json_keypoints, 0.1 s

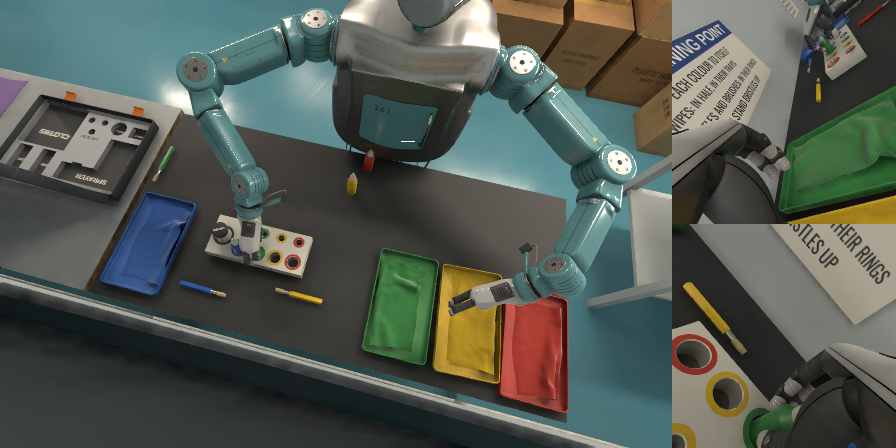R 557 -296 67, 3 -5 -100, 99 10 3, 21, tips 16 27 124, 22 61 125, 4 65 125. L 581 272 142, 14 -13 -98, -46 87 -18, 64, tips 15 -7 124, 21 -86 125, 4 -86 125. Base. Camera 805 -18 1003, -38 -8 -92, -24 97 2
{"right": {"points": [553.1, -289.8, 186.7, 536.8, -298.4, 66.4, 577.3, -294.4, 67.5], "thumb": [15.9, 27.2, 124.4], "index": [21.5, 60.9, 125.2], "middle": [4.2, 65.0, 125.3]}, "left": {"points": [564.3, 288.3, 259.9, 561.8, 308.6, 134.5, 600.3, 235.7, 149.9], "thumb": [15.2, -7.4, 124.0], "index": [21.4, -86.4, 125.3], "middle": [3.8, -86.3, 125.1]}, "base": [0.0, 0.0, 0.000]}

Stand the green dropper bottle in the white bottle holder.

{"right": {"points": [552.9, -289.8, 182.0, 543.8, -297.6, 61.9, 569.9, -295.1, 62.6], "thumb": [16.9, 41.6, 120.5], "index": [20.7, 52.1, 122.3], "middle": [4.1, 58.3, 123.3]}, "left": {"points": [564.3, 288.4, 259.9, 561.8, 308.7, 134.5, 600.2, 235.7, 149.9], "thumb": [15.2, -7.7, 124.0], "index": [21.3, -85.9, 125.3], "middle": [3.8, -86.0, 125.0]}, "base": [0.0, 0.2, 0.000]}
